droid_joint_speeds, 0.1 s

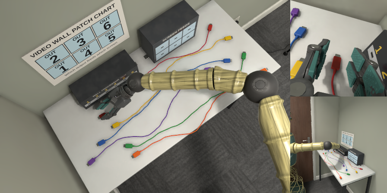R joints 98 24 66 78 -19 -35 105, 892 118 59, 6 83 -55, 100 -7 1, 46. Torso joints 528. Base. Camera 478 51 1185, 31 -11 -94, -54 -84 -8

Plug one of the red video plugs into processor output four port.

[0.00, 0.01, 0.00, 0.02, 0.00, 0.01, -0.01, 0.59, -0.001, 0.000, 0.000, 0.00]
